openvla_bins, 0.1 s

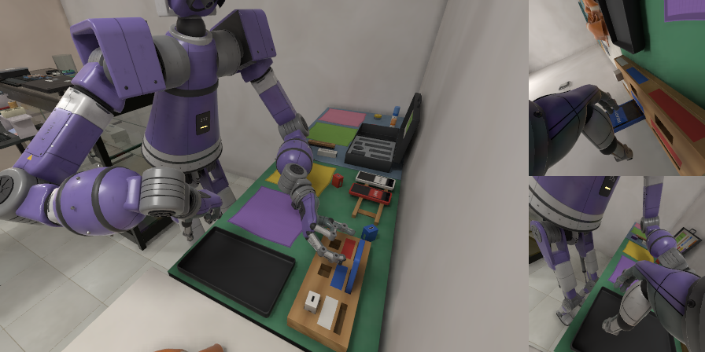R -155 121 609, -13 78 62, 47 -50 73, 64, tips 15 8 124, 24 86 126, 6 87 125, -10 41 66. L 185 158 577, 84 46 -30, 52 -48 71, 76, tips 15 -1 125, 23 -92 125, 6 -93 126, -10 -41 66. Base. Camera 1351, -2 -83 -55

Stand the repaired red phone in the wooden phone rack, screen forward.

128 128 128 128 128 128 170 128 128 128 128 128 128 128 128 128 128 128 128 136 120 142 136 121 139 203 128 128 128 128 128 128 128 128 128 128 128 128 128 128 128
